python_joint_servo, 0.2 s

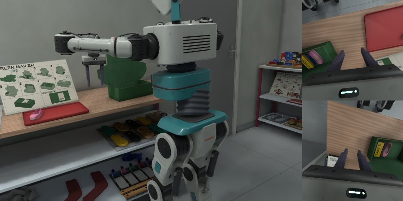R joints 111 42 -104 89 -76 89 -134, 516 -236 1032, 5 0 -100, 1 100 0, 40. L joints 100 54 -95 102 89 -86 41, 500 271 984, 15 1 -99, 13 99 3, 67. Torso joints 373. Base. Camera -816 770 1253, 80 -54 -28, -57 -82 -6
right.servo_j([1.939, 0.735, -1.813, 1.547, -1.330, 1.553, -2.346])
right.gripper.move(0.040)
left.servo_j([1.742, 0.935, -1.660, 1.782, 1.561, -1.505, 0.709])
left.gripper.move(0.067)
torso.move(0.373)
base.move(0.000, 0.000, 0.000)

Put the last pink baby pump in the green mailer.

right.servo_j([1.940, 0.735, -1.813, 1.548, -1.330, 1.554, -2.345])
left.servo_j([1.760, 1.041, -1.694, 1.743, 1.563, -1.491, 0.520])
left.gripper.move(0.068)
